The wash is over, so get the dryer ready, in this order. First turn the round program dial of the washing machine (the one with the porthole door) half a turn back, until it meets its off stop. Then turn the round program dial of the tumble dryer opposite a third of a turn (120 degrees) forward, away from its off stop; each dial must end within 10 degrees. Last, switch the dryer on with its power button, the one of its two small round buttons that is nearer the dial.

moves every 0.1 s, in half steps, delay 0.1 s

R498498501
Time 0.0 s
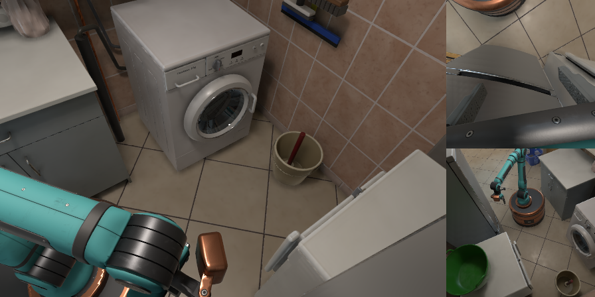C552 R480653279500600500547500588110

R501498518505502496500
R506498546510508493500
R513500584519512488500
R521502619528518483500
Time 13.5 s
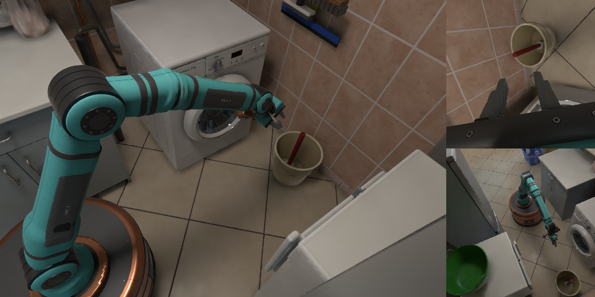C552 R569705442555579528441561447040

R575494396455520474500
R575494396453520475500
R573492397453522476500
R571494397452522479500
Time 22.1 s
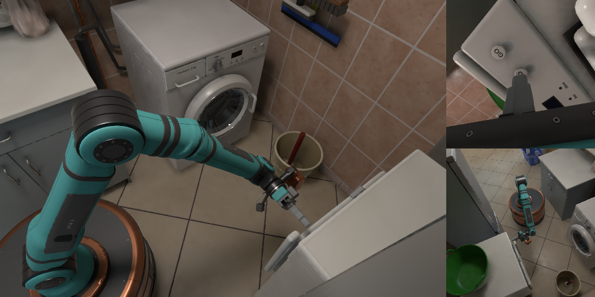C552 R576697330559500419540587529000

R507496488
R507496488
R507496488
R507498488
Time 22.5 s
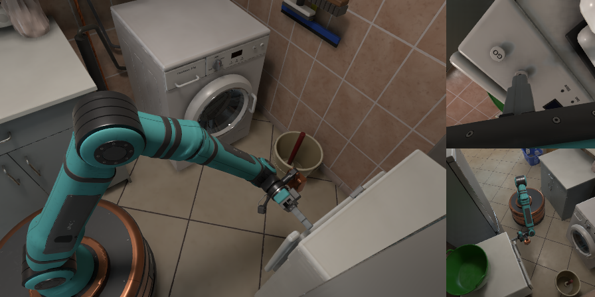C552 R578697328559500419540587529000

R508498485
R508498485
R506496486
R505496488
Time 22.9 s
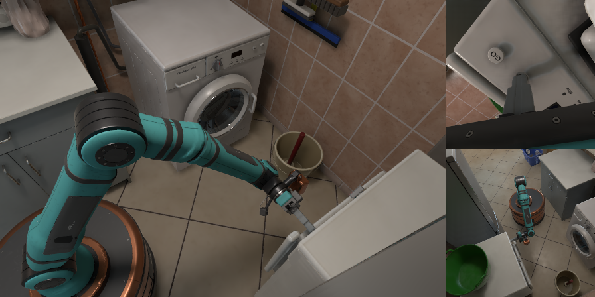C552 R579697326559500419540587529000

R507496488
R507496488
R498496501
hold
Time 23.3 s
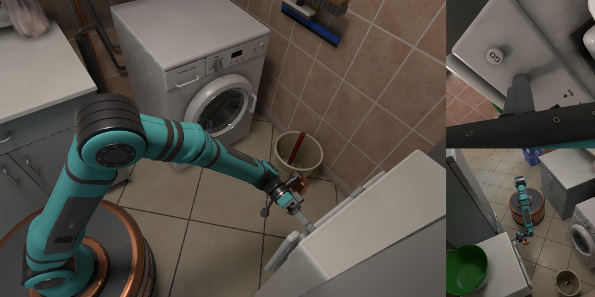C552 R580697325559500419540587529000

hold
hold
R499496496
hold
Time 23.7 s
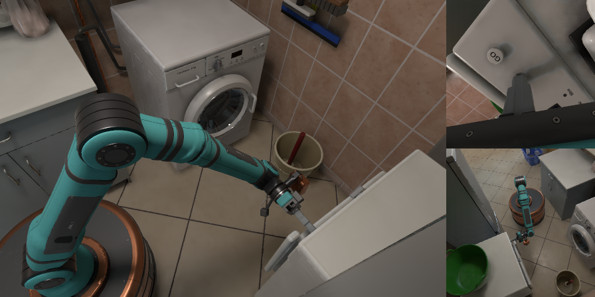C552 R579697325559500419540587529000

R498496499
R489496512
R475496528
R459496552
R444496571500498500540
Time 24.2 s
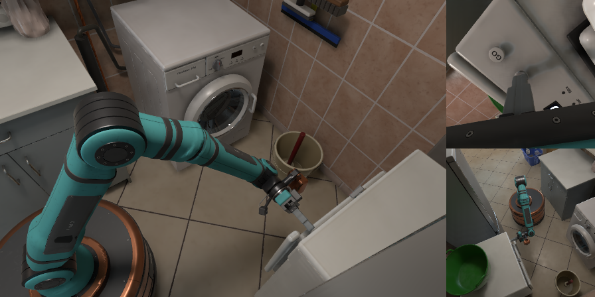C552 R578697328559500419540587529000

R439496581500498500540
R440498579500500500540
R449498567500500500537
R460498554
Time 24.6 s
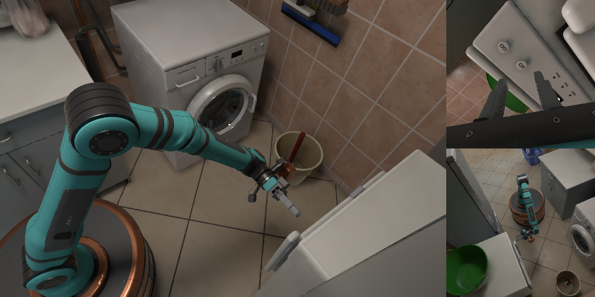C552 R570696338560500420540587530042

R472496533
R484496517
hold
hold
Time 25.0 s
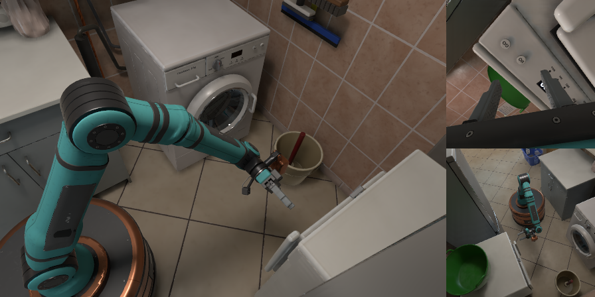C552 R565697345560500420540587530060

hold
hold
hold
hold
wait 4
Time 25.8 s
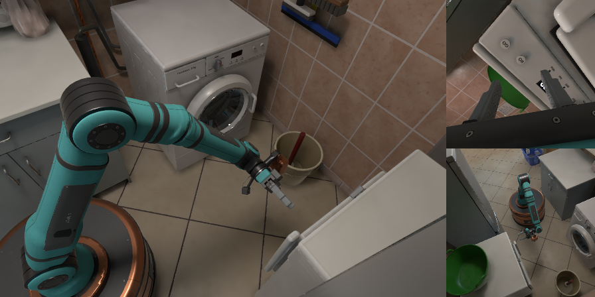C552 R565697345560500420540587530060

hold
hold
hold
hold
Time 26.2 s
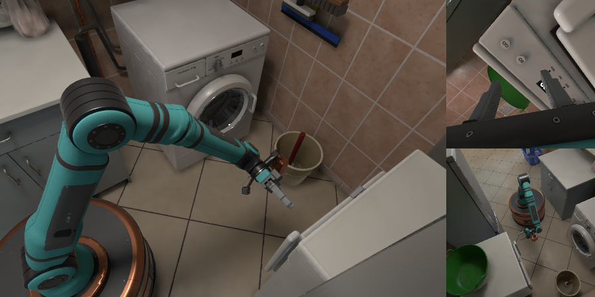C552 R565697345560500420540587530060

hold
hold
hold
hold
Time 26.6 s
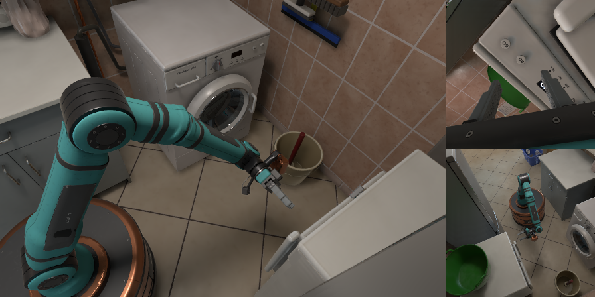C552 R565697345560500420540587530060

done
